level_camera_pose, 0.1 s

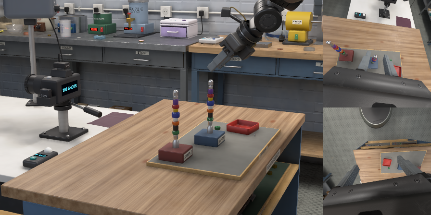R 463 130 1627, 0 100 0, -25 0 -97, 110. L 152 272 1498, -59 71 39, 55 0 83, 36. Camera 517, 0 25 97, 100 1 0
R616533657500600500475500403110 L538568624441571539555500583036

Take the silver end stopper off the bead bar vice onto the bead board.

L535573626441571539555500583028
